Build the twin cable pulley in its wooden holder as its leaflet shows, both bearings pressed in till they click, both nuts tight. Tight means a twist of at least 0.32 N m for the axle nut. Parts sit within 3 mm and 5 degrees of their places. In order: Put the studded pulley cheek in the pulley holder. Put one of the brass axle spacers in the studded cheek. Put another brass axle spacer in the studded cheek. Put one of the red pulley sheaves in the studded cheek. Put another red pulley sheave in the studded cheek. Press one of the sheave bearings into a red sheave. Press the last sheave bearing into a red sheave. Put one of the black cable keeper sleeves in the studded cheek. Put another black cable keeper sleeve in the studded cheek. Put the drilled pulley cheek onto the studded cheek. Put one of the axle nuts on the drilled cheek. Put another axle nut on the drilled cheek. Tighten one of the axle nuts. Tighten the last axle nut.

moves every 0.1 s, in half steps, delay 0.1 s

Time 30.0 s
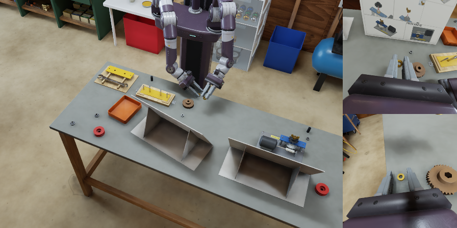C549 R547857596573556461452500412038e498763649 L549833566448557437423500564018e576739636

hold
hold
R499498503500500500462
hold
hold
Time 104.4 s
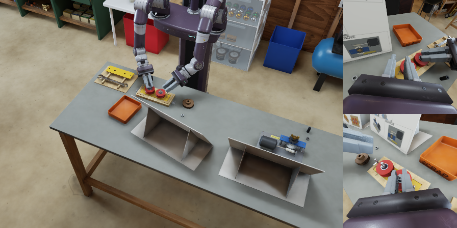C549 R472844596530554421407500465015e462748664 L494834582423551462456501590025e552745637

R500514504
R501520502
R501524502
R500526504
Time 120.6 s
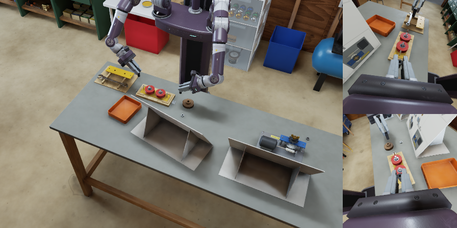C549 R456822605567559454443500418014e446739670 L515830579419555521525500597014e566749616

L478500510
L451504519
L433506526
L429506527
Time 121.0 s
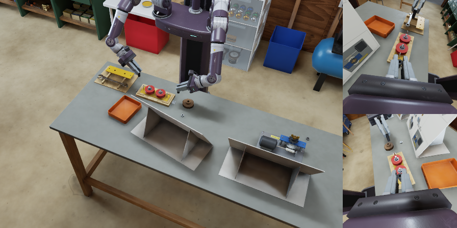C549 R457822605566559454443500418014e446739670 L510830581419554521525500597014e563749617

L439506526
L454506520
L475510512
L491514505
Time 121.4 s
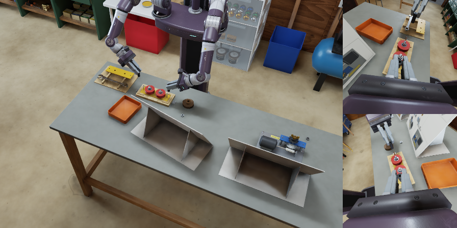C549 R457822605567559454443500418014e446739670 L497832586419555521525500597014e556749619

L499514503
L500508500
L501504502
hold
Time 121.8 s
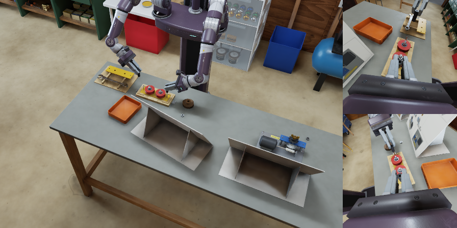C549 R457822605567559454443500418014e446739670 L496835586419554521525500597014e555752618

hold
hold
hold
L500502500501498502500
L500504500
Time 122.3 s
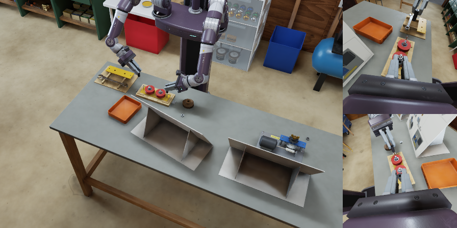C549 R457822605567559454443500418014e446739670 L496836586419554520524500597014e555752619

L503508501
L503508501
L501508502
L501508502
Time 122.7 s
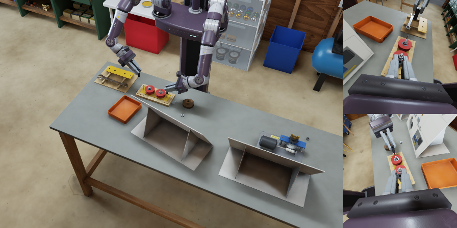C549 R457822605567559454443500418014e446739670 L496838586418554520524500597014e555754618

L501508502
L501508502
L501508502
L501508502
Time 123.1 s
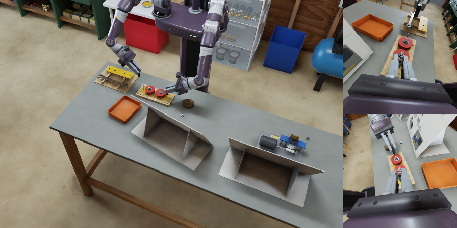C549 R457822605567559454443500418014e446739670 L495840586418554520524500597014e555755618

L501508502
L503510501
L503508501
L501508502
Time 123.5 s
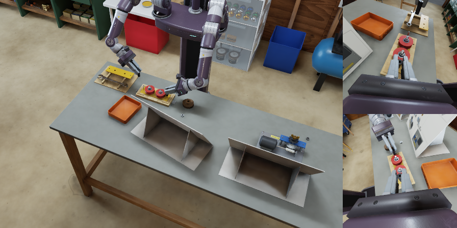C549 R457822605567559454443500418014e446739670 L496842586418554520524500597014e555757617

L501508502
L501510502
L501508502
L501508502
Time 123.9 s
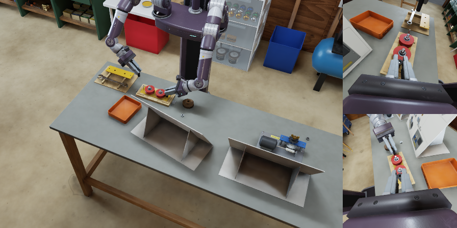C549 R457822605567559454443500418014e446739670 L496844586418554520524500597014e554759617

L501508502
L501508502
L501508502
L503506501
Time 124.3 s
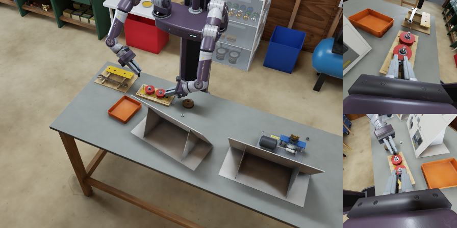C549 R457822605567559454443500418014e446739670 L495847586418554520524500597014e554762616

hold
hold
hold
L501502502499500498510
hold
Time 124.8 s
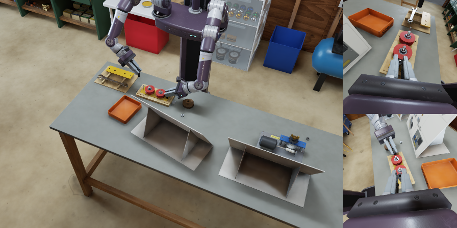C549 R457822605567559454443500418014e446739670 L496847586418554520524500597014e554762616

hold
hold
R507508497 L501484504
R520528490 L501464504
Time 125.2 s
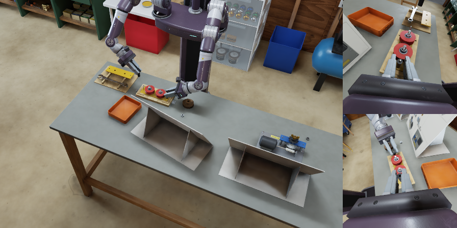C549 R457822605567559454443500418014e446739670 L496848586418554520524500597024e554762616

R528540485 L501454502
R528542483 L501456502
R520536486 L501464502
R513528495 L501472502
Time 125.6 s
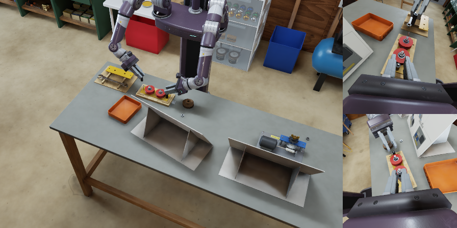C549 R461830602567559455444501417014e448744666 L496840586418554520524500597024e555755618

R504518500 L501480502
R501512502 L501484502
R501508502501500502500
L501496502
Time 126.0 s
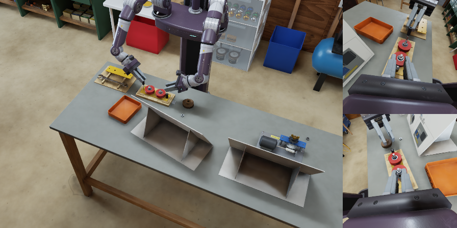C549 R463835601567559454443500418014e448748665 L496835586418554520524500597024e555752619

hold
hold
hold
R501502502
R501504502
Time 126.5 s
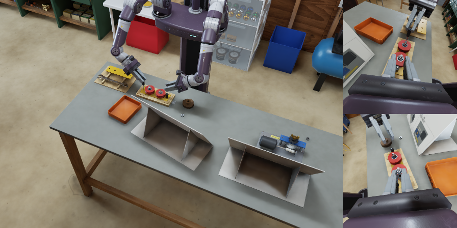C549 R463835601566560455443500418014e448748665 L496835586418554520524500597024e555751619

R501506502
R501508502
R501510502
R501510502
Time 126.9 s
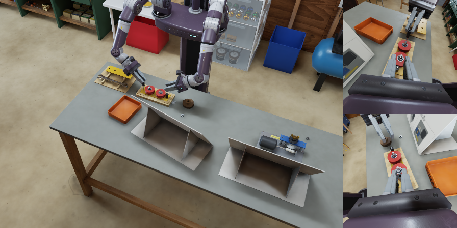C549 R463837601566560455443500418014e448750664 L496835586418554520524500597024e555752619

R501508502
R501508502
R501508502
R501508502
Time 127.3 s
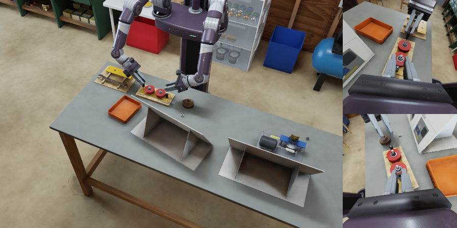C549 R463839601566560455444500417014e447751664 L496835586418554520524500597024e555752619

R501510502
R501510502
R501508502
R501508504
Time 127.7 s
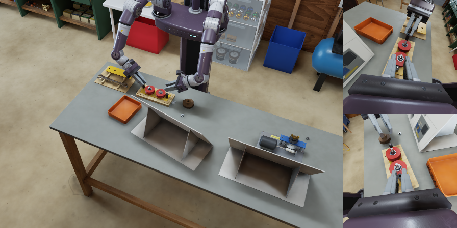C549 R463842601566560455444500417014e447754663 L496835586418554520524500597024e555752619

R501508504
R501508502
R501510502
R501508502
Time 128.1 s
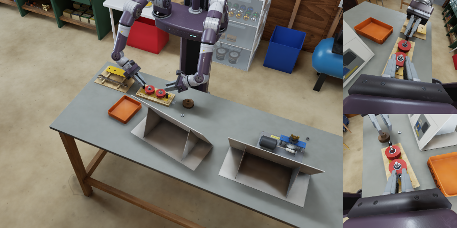C549 R463844601566560455443500418014e447755663 L496835586418554520524500597024e555752619

R501508502
R501508502
R501508502
R501506502
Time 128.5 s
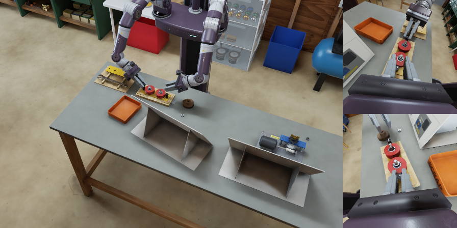C549 R463846601566560455444500417014e447757663 L496835586418554520524500597024e555752619

hold
L501498502
R501502502500500500500
hold
hold
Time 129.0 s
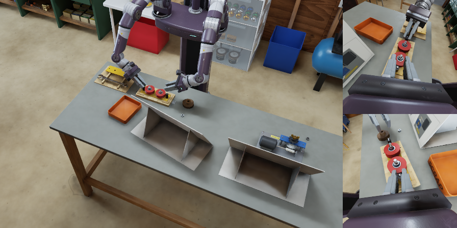C549 R463847601567559455444500417014e446758663 L496835586418554520524500597024e555752619

R501498502
hold
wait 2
R501498502500500500510 L501498502500500500540
R501498502500500500509 L501498502500500500540
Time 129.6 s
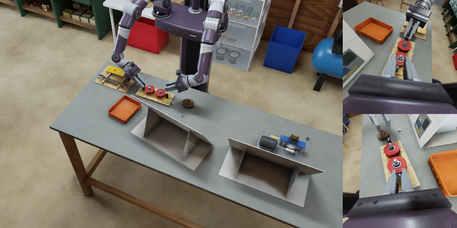C549 R463847601567559455444500417014e446758663 L496835586418554520524500597024e555751619

L501498502500500500540
L501498502500500500517
hold
hold
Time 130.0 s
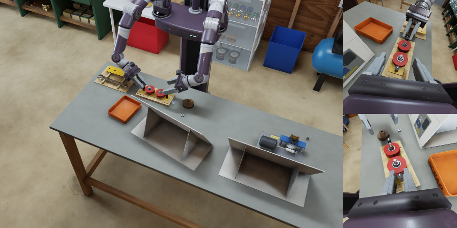C549 R463847601567559455444500417023e446758663 L495835586418554520524500597074e555751619

R501488502 L493498509
R501462502 L472496528500504500500
R490442508500502500500 L448494550500506500500
R464442523500510500500 L426494569500508500500
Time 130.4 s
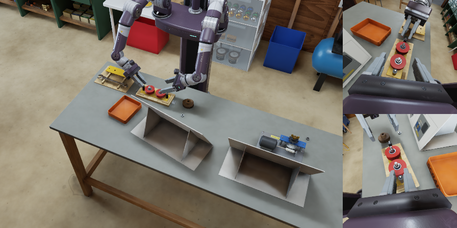C549 R462841601566559454443500418023e447755663 L491835589419554522526500597074e553751620

R433456538500518500500 L412494583499510498500
R405478554500524500500 L405492588497510499500
R389492562500528500500 L402492591499510498500
R386500565500530500500 L403494589499510498500
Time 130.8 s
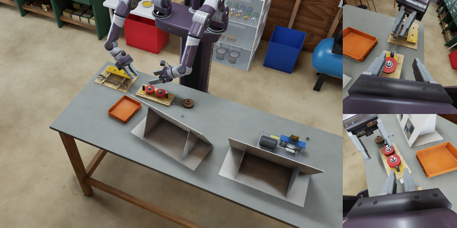C549 R446834610559559445432500427023e442746672 L472834606421556526532500595074e542748627

R384500566500532500500 L405494588499510498500
R382500567500532500500 L405494588500510500500
R388498565500532500500 L406498583500510500500
R397500561501530502500 L411506569500506500500
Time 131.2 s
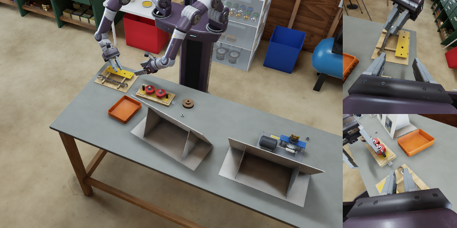C549 R421834623545559432417500445023e431746684 L451833625424557532539500592074e529747637

R409500552501526502500 L419512552
R427500543501520502500 L433514538501502502500
R446498532500516500500 L448512526
R462498523500512500500 L464508518
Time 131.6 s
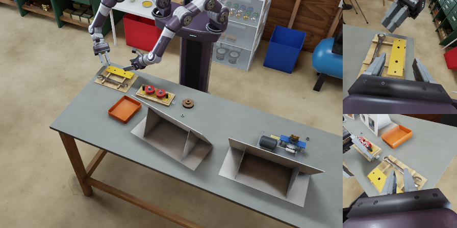C549 R402834634532559426408500460023e425747694 L434836635426557535542499591074e518753643

R478498515501506502500 L480504510
R492498507
R501498502
L502498499
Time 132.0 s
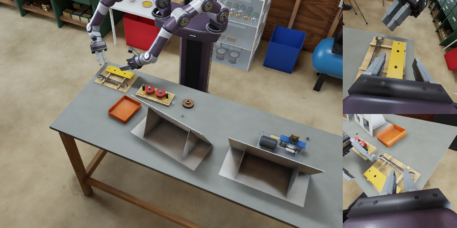C549 R398834636529559425407500464023e423748697 L430837637425557534542500591074e515756645

hold
hold
hold
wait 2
R504496500 L506496500
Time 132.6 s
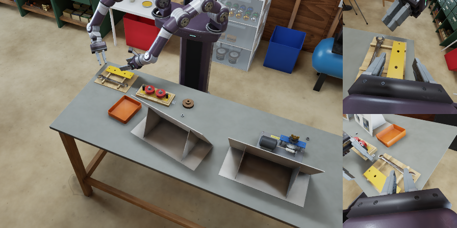C549 R398834636529559425407500464023e423748697 L429838637425557534542500591074e515756645

R506496500
hold
hold
hold
L482520509
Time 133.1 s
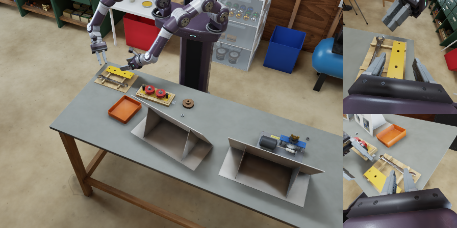C549 R398834636529559425407500464023e423748697 L430837637425557534542500591074e515756645

L461542515500498500500
L457556516
L463556516498498501500
L480546510
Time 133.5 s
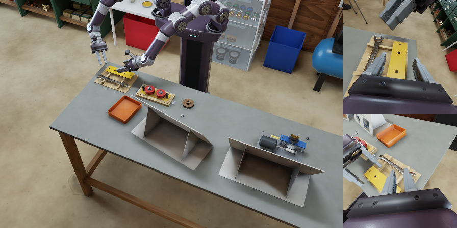C549 R398834636529559425407500464023e423748697 L423845639425557534541499591074e511765646

L493534505
L503522501
L504514500
L503508501
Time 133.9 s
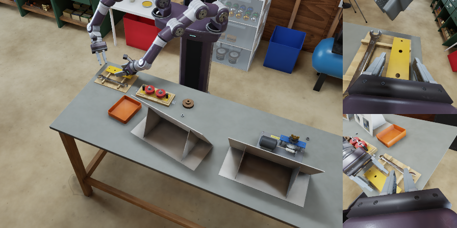C549 R398834636529559425407500464023e423748697 L420853640425557533541500591074e509774647

hold
hold
hold
R488496520500506500500 L503496501500500500460
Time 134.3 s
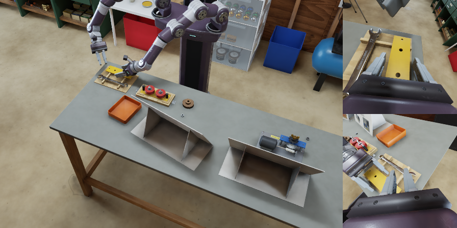C549 R398834636529559425407500464023e423748697 L420855640425557533541500591074e509775647

R472496539500512500500 L503496501500500500460
R461498554500516500500 L503496501500500500460
R459498556500518500500 L503492501500500500490
R466498550500516500500 L503470501500500500490
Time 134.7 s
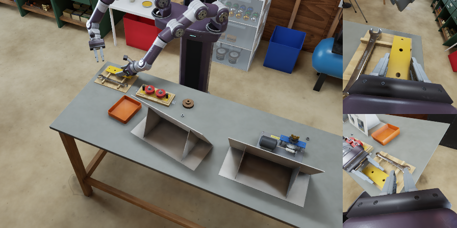C549 R391834644522559422404500473023e422747702 L420855640425557533541500591056e509775647

R472498539500512500500 L506442498500500500490
R481496529500508500500 L526428490
R489496521 L552428478
R497498510501502502500 L581442465
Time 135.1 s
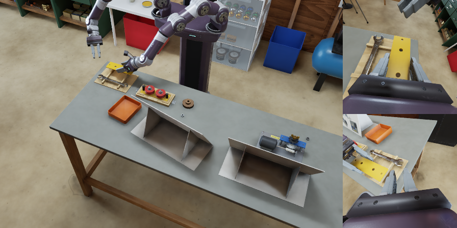C549 R385834652516559421402500480023e420748708 L423844638425558532540500592056e510765646

R501498504 L601456457
L612466453
L611470453
L612478451
